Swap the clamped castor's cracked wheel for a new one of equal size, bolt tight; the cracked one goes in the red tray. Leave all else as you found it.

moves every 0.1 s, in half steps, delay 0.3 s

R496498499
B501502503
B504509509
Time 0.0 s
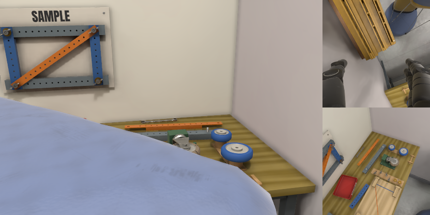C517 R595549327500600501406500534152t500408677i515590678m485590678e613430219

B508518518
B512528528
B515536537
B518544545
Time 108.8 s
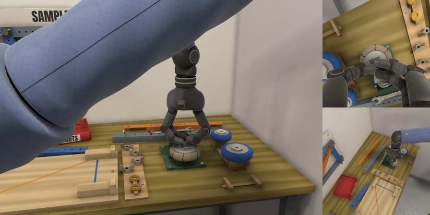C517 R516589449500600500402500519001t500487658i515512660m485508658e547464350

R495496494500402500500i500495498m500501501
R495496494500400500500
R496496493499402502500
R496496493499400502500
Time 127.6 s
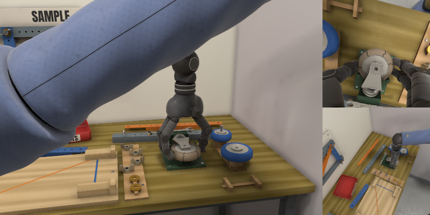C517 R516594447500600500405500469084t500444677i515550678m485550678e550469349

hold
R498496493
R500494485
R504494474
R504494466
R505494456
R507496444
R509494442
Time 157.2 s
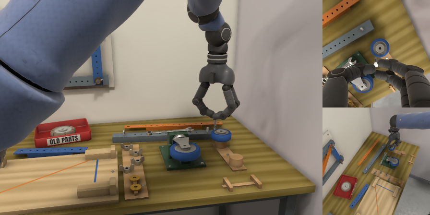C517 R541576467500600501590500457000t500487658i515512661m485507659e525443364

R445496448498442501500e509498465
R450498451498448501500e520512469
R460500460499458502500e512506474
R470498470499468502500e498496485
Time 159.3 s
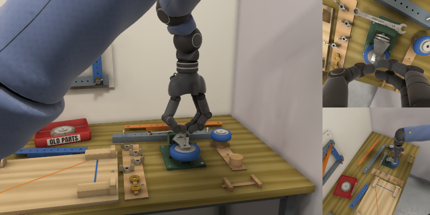C517 R517578445500600501591500542000t500487658i515511660m485507659e532444343

R501498498
hold
hold
hold
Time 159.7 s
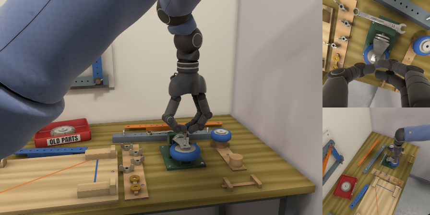C517 R518578445500600501591500542000t500487659i515511660m485507659e532444343

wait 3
R497496497
hold
R497496497
hold
hold
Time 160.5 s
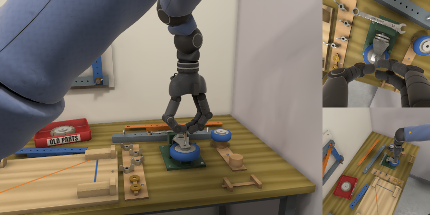C517 R518578445500600501591500542000t500487659i515511660m485507659e532444343

R499496498
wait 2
R499498498498500499500
R498498499496500499500
R498500499496500499500
R498502499
R498504499499500498500
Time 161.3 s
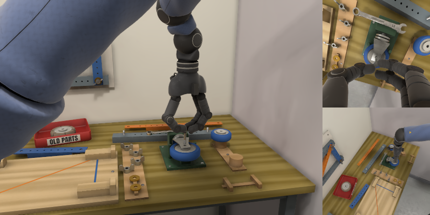C517 R517578444500600500591500542000t500487659i515511660m485507659e532444344

R499504498
R499506498500500500500
R499510498
R499512498
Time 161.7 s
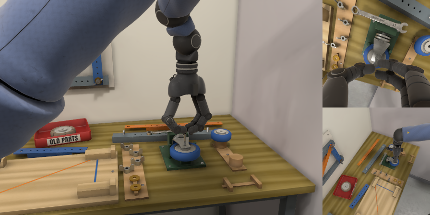C517 R517579445501600498591500542000t500487659i515511660m485507659e531443346

R499514498
R499514498
R499516498
R499514498
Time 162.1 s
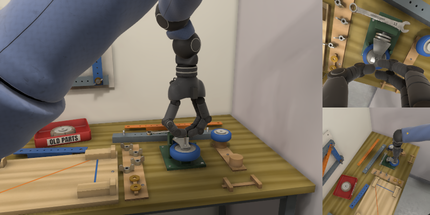C517 R517582445501600498591500542000t500487659i515511660m485507659e532445348

R499512498
R499508498
R499506498
R499506498
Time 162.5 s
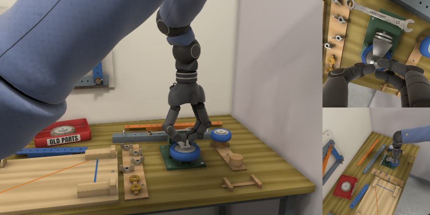C517 R517586445501600498591500542000t500487659i515511660m485507659e533447349

R499504498
R499502498
R499498498
hold
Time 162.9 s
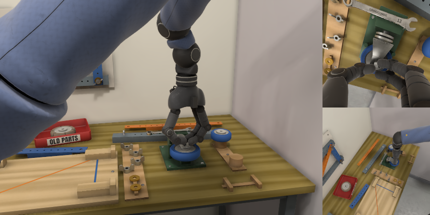C517 R517588445501600498591500542000t500487659i515511660m485507659e534448350

hold
R499498498t500503499m500499500
R499500498500506500500
R497500497500526500500
R495500496500550500500
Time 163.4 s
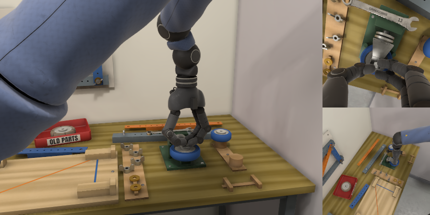C517 R517589445501600498591500542000t500487659i515511660m485507659e534448350

R494500498501572498500i500495498
R492500498501588498500
R492500500501596498500
R494500500500596500500
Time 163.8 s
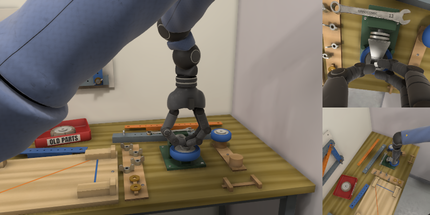C517 R517589445500600497598500518000t500487659i515511660m485507659e536450350

R493500502500598500500
R495500503501598498500
R494500505501598498500
R496500505500596500500
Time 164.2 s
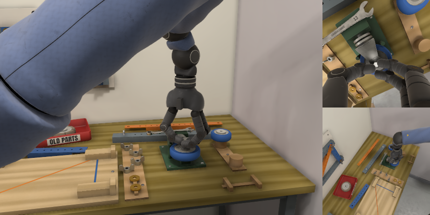C517 R515589445498600498587500451000t500487659i515511660m485507659e541456348

R498500506500598500500
R498500506501598498500
R500500506501598498500
R503500505500596500500
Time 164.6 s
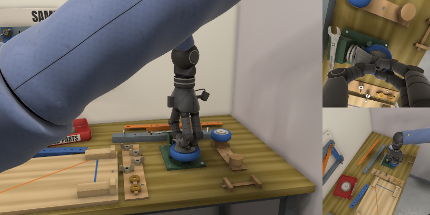C517 R514589446498600500533501406000t500487658i515511660m485507659e546462347

R503500505500596500500
R503500503501598498500
R505500504501598498500
R506500502500598500500
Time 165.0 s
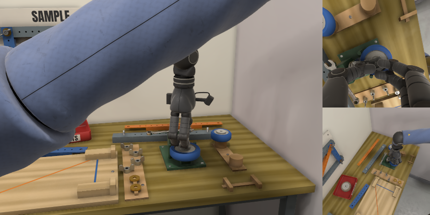C517 R514589447498600501463501407000t500487658i515512660m485507659e550468347

R506500502500596500500
R506500500501598498500
R506500500501598498500
R507500498502596501500
